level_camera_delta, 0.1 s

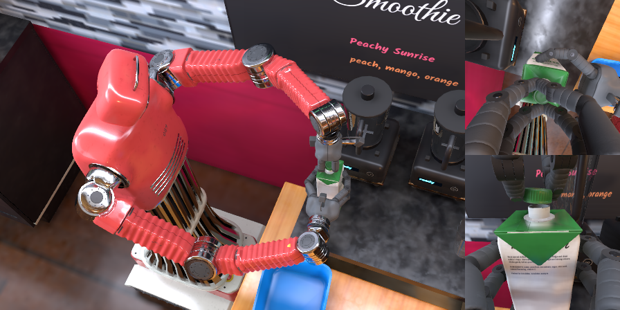R 42 1585 814, 28 10 95, 96 0 -28, 60, tips 19 -40 146, 18 36 146, -18 36 146, -18 -40 146. L 38 1503 811, 0 100 0, -13 0 -99, 0, tips 20 -2 142, 18 -9 149, -18 -3 145, -18 6 146. Camera 1757, -13 86 49, 99 15 0

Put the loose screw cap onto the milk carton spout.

R500498500500500500486t500526495i497462487m497462487r497540487 L500499500t499484490i500539472m500531479r500466478
